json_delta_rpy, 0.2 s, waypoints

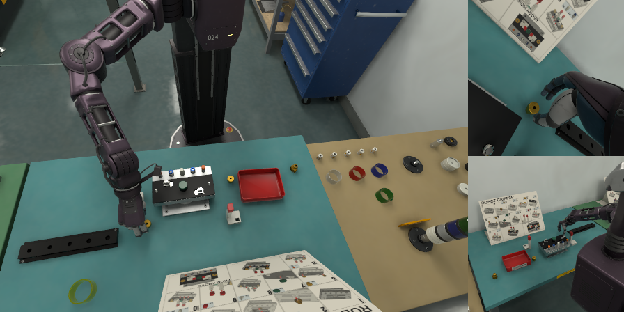R 589 -399 55, 0 0 -100, 98 -19 0, 35, tips 13 16 104, 20 63 105, 5 63 105, -8 34 55, -18 33 50. Base. Camera 831 -291 749, -45 28 -85, 37 92 10

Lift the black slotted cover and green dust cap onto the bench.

{"arm": {"position": {"x": -2.7, "y": 7.6, "z": 17.9}, "grip": 0.44, "thumb": {"thumb_x": 0.1, "thumb_y": -0.3, "thumb_z": 0.0}, "index": {"index_x": 0.0, "index_y": -0.8, "index_z": -0.5}, "middle": {"middle_x": 0.0, "middle_y": -0.8, "middle_z": -0.4}, "ring": {"ring_x": -0.1, "ring_y": -0.1, "ring_z": -0.8}, "little": {"little_x": 0.3, "little_y": 0.0, "little_z": -0.7}}, "base": {"forward": -0.1, "left": 0.1, "turn_left": 0.0}}
